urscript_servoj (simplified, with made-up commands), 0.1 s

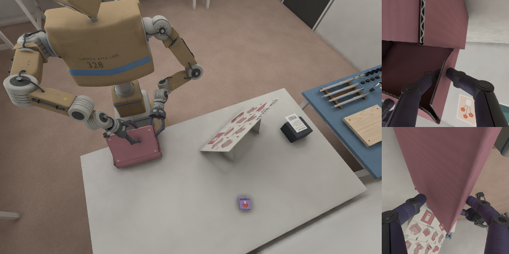R joints 100 2 -109 76 -46 23 -8, 415 47 175, -6 47 -88, -100 -3 5, 62, tips 0 -39 146, 0 40 146. L joints 20 37 -89 115 59 -24 -62, 407 128 117, 91 -36 -21, 34 93 -13, 0, tips 0 8 145, 0 -7 147. Torso joints 520. Base. Camera 892 170 1023, -46 15 -88, 28 96 2
right: servoj([1.7411, 0.0396, -1.9048, 1.3216, -0.7943, 0.3929, -0.1455])
right: rq_move(129)
right: set_thumb([0.000, -0.039, 0.146])
right: set_index([0.000, 0.040, 0.146])
left: servoj([0.3475, 0.6501, -1.5491, 2.0016, 1.0260, -0.4248, -1.0806])
left: rq_move(255)
left: set_thumb([0.000, 0.008, 0.145])
left: set_index([0.000, -0.007, 0.147])
set_torso([0.520])
set_base([0.000, 0.000, 0.0000])

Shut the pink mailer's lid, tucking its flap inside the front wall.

right: servoj([1.7146, -0.0099, -1.9409, 1.1792, -0.7919, 0.4887, -0.1961])
right: rq_move(156)
right: set_index([0.000, 0.037, 0.146])
left: servoj([0.3486, 0.6500, -1.5492, 2.0017, 1.0239, -0.4248, -1.0800])
left: set_thumb([0.000, -0.001, 0.142])
left: set_index([0.000, 0.011, 0.137])
set_base([0.000, 0.000, -0.0001])
